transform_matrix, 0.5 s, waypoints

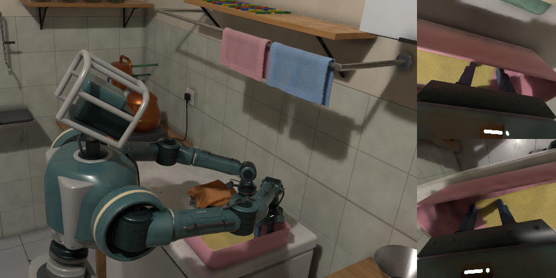R 605 -84 22, -1 2 -100, -100 -2 1, 46. L 599 13 20, -2 -15 -99, 100 0 -3, 45. Base. Camera -289 -1035 927, 51 77 -39, 85 -52 8
right matrix: 0.021 -1.000 -0.009 0.605 -1.000 -0.022 0.023 -0.084 -0.023 0.008 -1.000 0.022; gripper: 0.046
left matrix: -0.005 1.000 -0.025 0.599 0.989 0.002 -0.148 0.013 -0.148 -0.025 -0.989 0.020; gripper: 0.045
base: 0.000 0.000 0.000

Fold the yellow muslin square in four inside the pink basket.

right matrix: 0.022 -1.000 -0.009 0.605 -1.000 -0.022 0.022 -0.084 -0.023 0.009 -1.000 0.014
left matrix: -0.006 1.000 -0.024 0.600 0.989 0.002 -0.148 0.012 -0.148 -0.025 -0.989 0.015
